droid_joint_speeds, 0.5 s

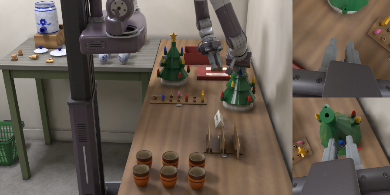R joints 8 50 27 78 -107 -37 41, 544 -126 179, 25 55 -80, 91 -41 1, 21. L joints 7 57 28 85 -89 -38 16, 486 103 117, 22 -60 -77, -94 -35 0, 20. Torso joints 912. Base. Camera 151 -1692 805, 0 91 -42, 100 -1 -3

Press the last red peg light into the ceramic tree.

[0.04, -0.11, 0.00, 0.10, -0.04, -0.02, 0.02, 0.79, -0.12, 0.02, -0.02, -0.01, -0.05, 0.02, 0.02, 0.74, 0.000, 0.000, 0.000, 0.000]
